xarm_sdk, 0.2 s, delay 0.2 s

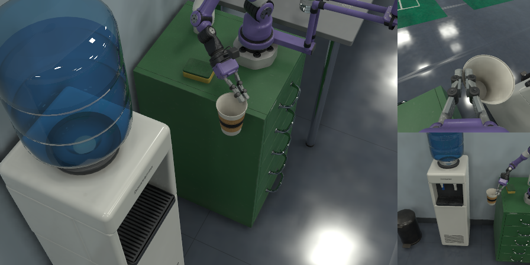R 303 84 226, 42 76 -51, 89 -45 7, 4. Camera 1262 459 1432, -52 -29 -80, -45 89 -2
arm.set_servo_cartesian([302.8, 84.2, 226.0, 172.2, -59.3, 70.2])
arm.set_gripper_position(41)

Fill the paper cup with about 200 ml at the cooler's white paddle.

arm.set_servo_cartesian([392.2, 98.0, 207.2, 177.3, -57.7, 40.4])
arm.set_gripper_position(0)
